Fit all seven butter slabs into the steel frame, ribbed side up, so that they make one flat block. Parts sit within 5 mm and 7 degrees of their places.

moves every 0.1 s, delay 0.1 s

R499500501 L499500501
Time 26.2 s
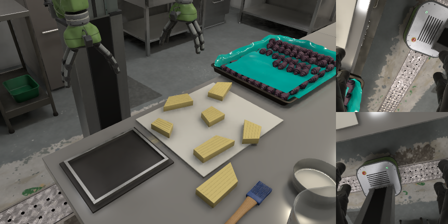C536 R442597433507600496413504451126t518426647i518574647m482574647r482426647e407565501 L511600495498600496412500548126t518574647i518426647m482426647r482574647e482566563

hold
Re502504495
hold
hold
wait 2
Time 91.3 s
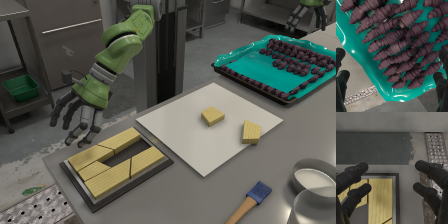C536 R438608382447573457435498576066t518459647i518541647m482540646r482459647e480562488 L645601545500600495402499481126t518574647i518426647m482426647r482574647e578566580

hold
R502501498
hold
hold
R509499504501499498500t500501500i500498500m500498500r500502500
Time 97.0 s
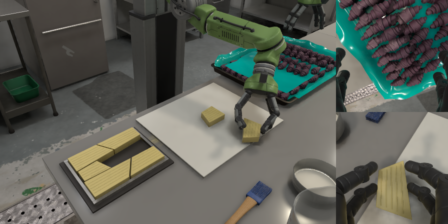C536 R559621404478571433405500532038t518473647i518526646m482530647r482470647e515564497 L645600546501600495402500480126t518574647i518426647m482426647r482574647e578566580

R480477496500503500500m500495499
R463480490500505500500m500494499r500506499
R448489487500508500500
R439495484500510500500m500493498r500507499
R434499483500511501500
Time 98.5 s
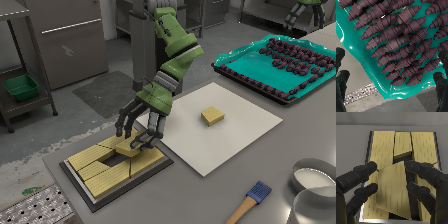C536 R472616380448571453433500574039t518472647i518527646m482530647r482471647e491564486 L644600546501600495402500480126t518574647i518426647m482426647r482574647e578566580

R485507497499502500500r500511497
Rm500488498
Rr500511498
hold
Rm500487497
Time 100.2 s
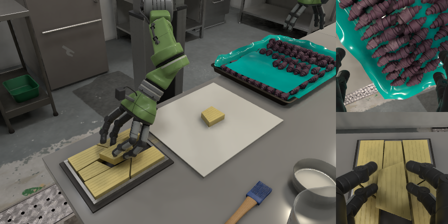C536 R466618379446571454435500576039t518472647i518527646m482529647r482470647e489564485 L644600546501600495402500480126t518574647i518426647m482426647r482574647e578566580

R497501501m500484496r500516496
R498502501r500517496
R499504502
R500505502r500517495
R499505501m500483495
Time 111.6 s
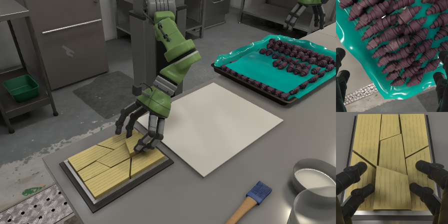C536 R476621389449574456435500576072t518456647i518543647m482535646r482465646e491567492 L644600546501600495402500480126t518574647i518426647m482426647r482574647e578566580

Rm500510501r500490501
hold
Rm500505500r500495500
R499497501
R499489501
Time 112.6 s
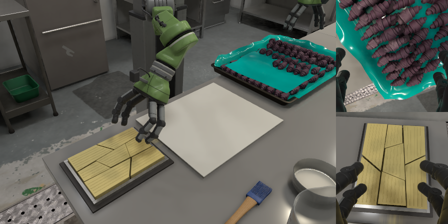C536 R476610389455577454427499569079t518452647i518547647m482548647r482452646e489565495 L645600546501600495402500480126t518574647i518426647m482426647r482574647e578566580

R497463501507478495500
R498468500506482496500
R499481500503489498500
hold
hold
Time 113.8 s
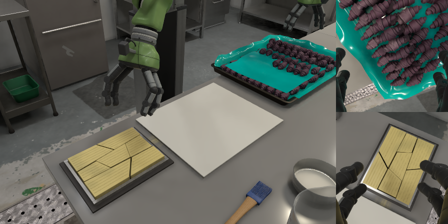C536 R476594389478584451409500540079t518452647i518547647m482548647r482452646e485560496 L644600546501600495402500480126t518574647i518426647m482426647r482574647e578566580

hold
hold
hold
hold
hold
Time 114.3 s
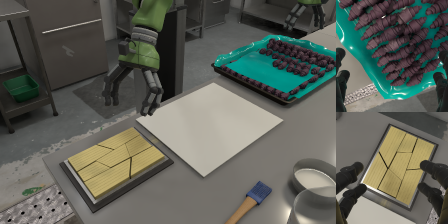C536 R476594389478584451409500540079t518452647i518547647m482548647r482452646e485560496 L644600546501600495402500480126t518574647i518426647m482426647r482574647e578566580

hold
hold
hold
hold
hold
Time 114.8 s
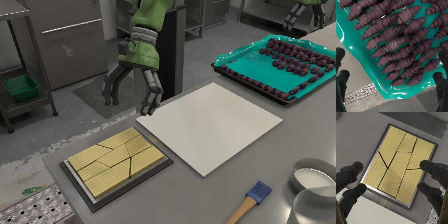C536 R476594389478584451409500540079t518452647i518547647m482548647r482452646e485560496 L644600546501600495402500480126t518574647i518426647m482426647r482574647e578566580

done
